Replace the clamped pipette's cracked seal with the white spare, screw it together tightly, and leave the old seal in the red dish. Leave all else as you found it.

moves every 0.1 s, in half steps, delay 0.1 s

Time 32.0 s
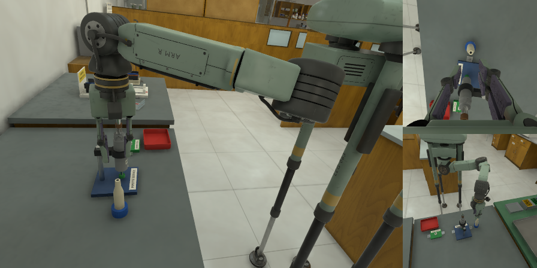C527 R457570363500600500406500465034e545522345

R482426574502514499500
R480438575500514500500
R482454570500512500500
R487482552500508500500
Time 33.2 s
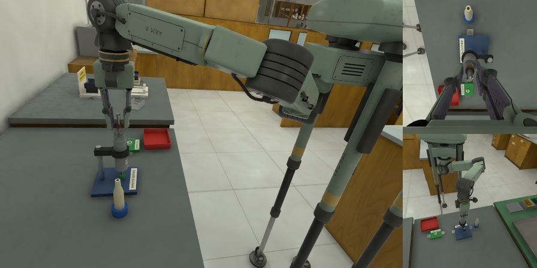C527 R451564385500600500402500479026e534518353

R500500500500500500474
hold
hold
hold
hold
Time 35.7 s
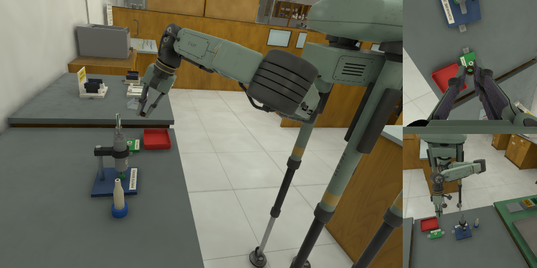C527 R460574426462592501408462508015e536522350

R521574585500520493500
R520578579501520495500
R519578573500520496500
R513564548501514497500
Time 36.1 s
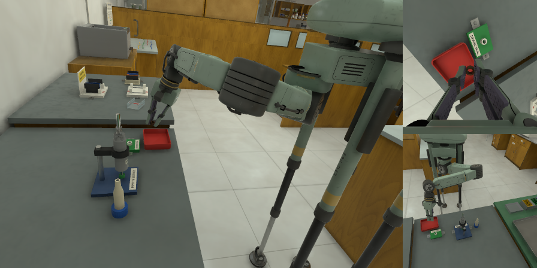C527 R464591444467594506408466522015e524527358

R508546525499508498500
R503524510500504500500
hold
hold
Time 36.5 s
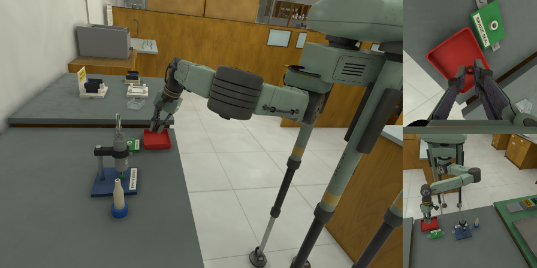C527 R466599450468594508410467527015e518531361

hold
hold
R499522498
R500542500
R500544500
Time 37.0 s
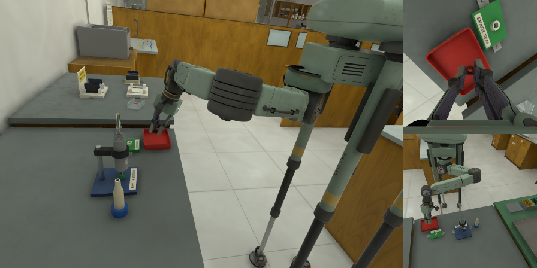C527 R466602449468594507409467527015e518532361

R500530500500500500511
R500514500
hold
hold
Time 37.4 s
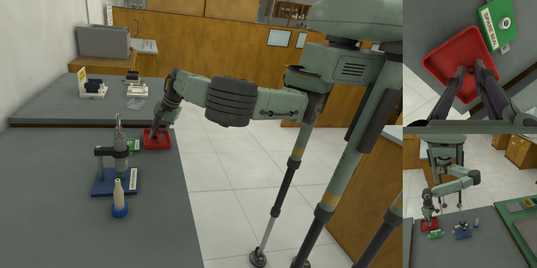C527 R466608449468594507409467527023e517535361

hold
hold
hold
hold
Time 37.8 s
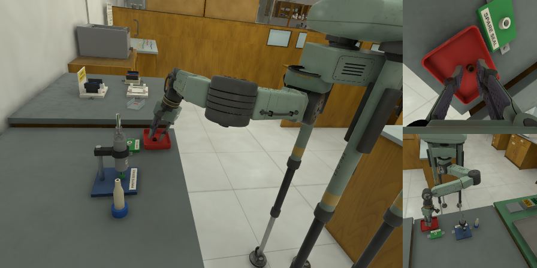C527 R466608449468594507409467527026e517535361

R500478500500500500506
R497456499499500498500
R484446489499498491500
R466454479499494482500
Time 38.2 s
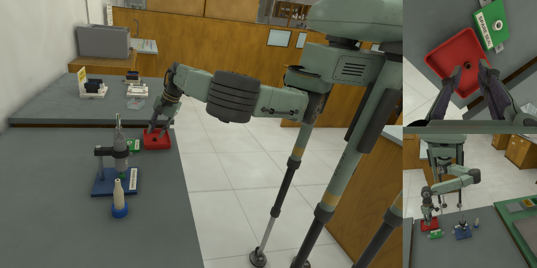C527 R465601449469595507409468527032e518533361

R440470464497490476500
R424486455495488473500
R420506450494488471500
R428522455494490475500
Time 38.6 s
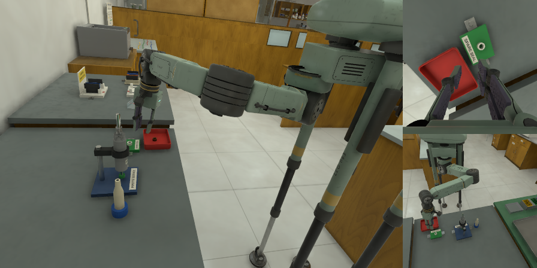C527 R454596442484599504404484521032e515532365

R454530470496492482500
R477530486497494488500
R492520495497498495500
hold
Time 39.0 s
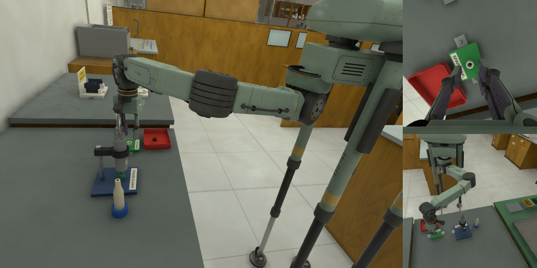C527 R443602435501600501401500515032e508536372

hold
hold
R501514497500498500494
R500528496
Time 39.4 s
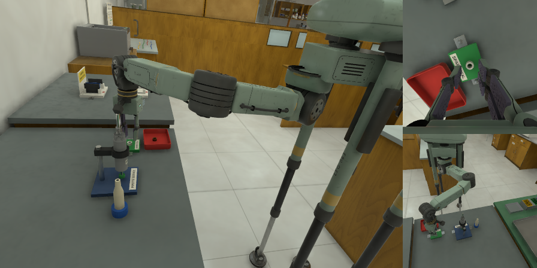C527 R443602435500600500401500516032e508536373

R501530497
R500520500501500502500
R500508500
hold
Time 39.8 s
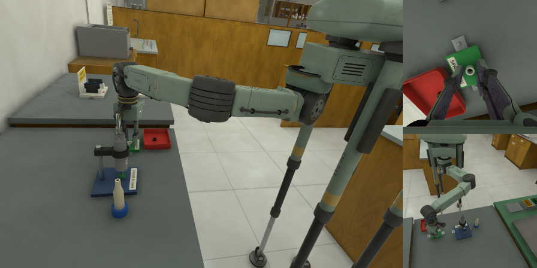C527 R443608434500600500401500515026e508539372

R500500500
R500500500500500500474
hold
hold
hold
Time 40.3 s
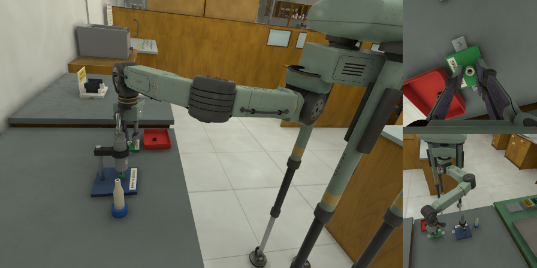C527 R443608434500600500401500515021e508539372

hold
hold
hold
hold
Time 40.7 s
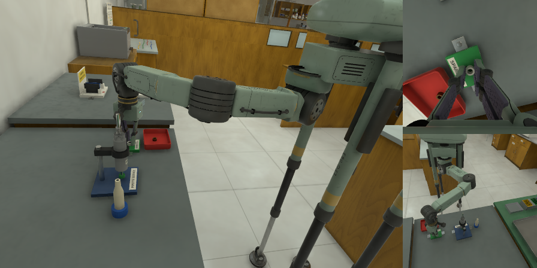C527 R443608434500600500401500515015e508539372

hold
hold
R499476498500498504500
R498450492501496509500
R493426474500492519500
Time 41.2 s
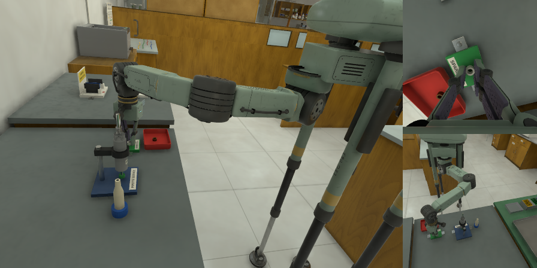C527 R443607434500600500401500515015e509538371

R486418454502488529500e548460452
R485416441504486533500
R490416434502486534500
R494420433499486533500
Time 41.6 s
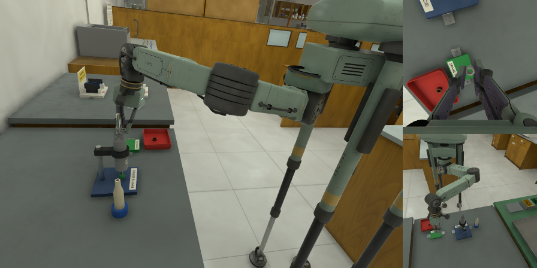C527 R441589425479598500402479506015e518529362

R497420429500486531500
R504426430501486509500
R510428428501486486500e522478494
R517428429501486471500e498496504
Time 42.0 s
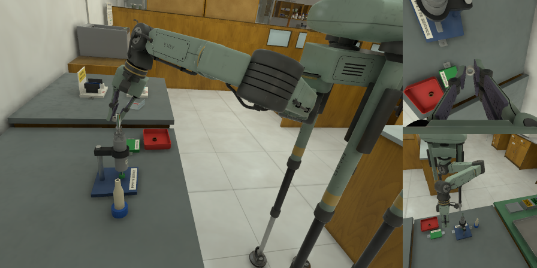C527 R440574412461592498408461497015e532521353

R524432427503486466500e489498509
R531436427506486464500
R535442430504486465500
R532462445504490472500
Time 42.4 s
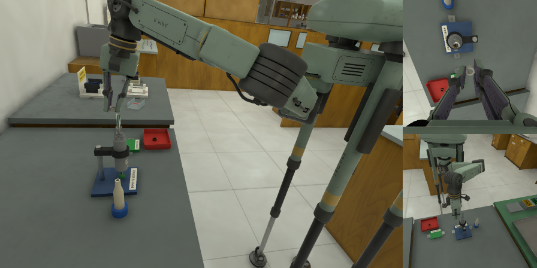C527 R446556395484599498402483485015e532519354

R525484461504494479500e504482507
R514506477502496487500
R506516491
R502516499
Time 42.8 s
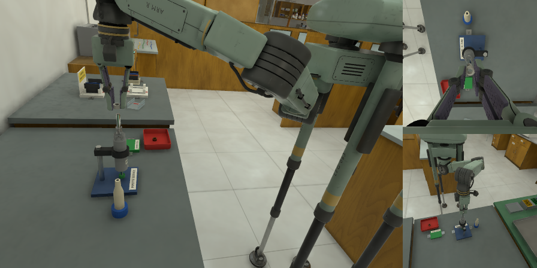C527 R451551386498600500402498480015e533516355

hold
hold
hold
R500504500
R500510500502498499500
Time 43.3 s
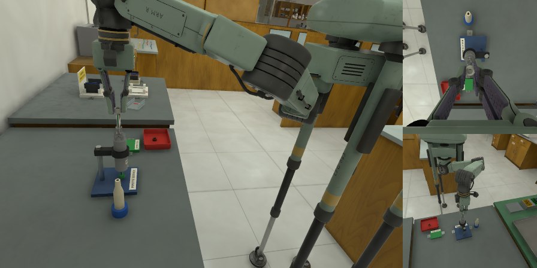C527 R451554385499600500402499479015e533516355

R500514500
R498516501
R500524500
R500534500
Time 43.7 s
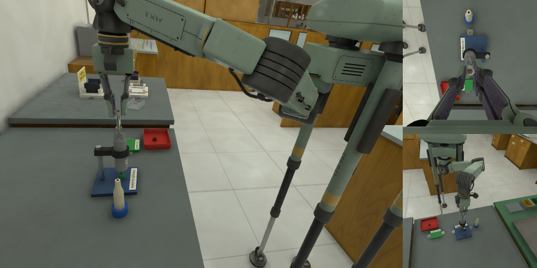C527 R451556385500600500402500478015e533518354

R500542500
R500544500
R500542500
R500538500
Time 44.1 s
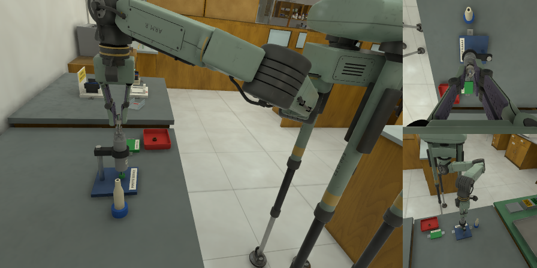C527 R451562385500600500402500478015e533520352

R500526500
hold
hold
R500512500
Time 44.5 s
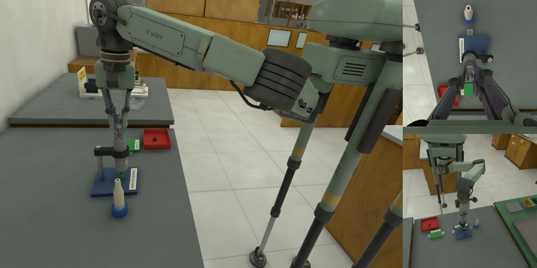C527 R451565385499600500402499478015e534521352

R500504500501500497513
R500502500
hold
R500498500
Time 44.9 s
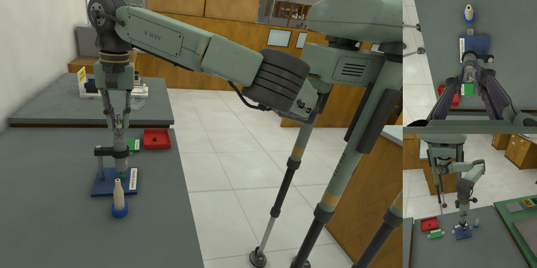C527 R451565385500600500402500478026e533521352

R500494500
R500474500
R499450498500500500518
R500440496
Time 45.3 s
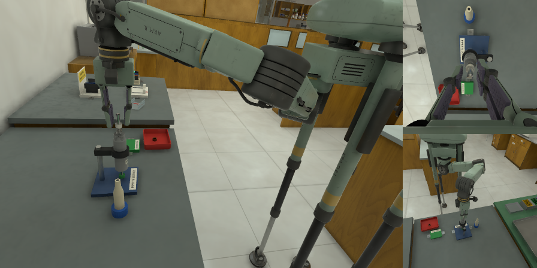C527 R451561385500600500402500478028e533520353

R503448489500498500500
R510478463500494500500
R515508437498490501500
R519536420500488500500
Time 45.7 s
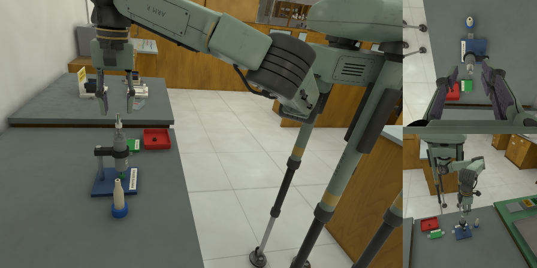C527 R453553380500600500403500475046e535516354

R520554418500486500500
R519568420500486500500
R516576434500486500500
R513586448499486498500e523546472
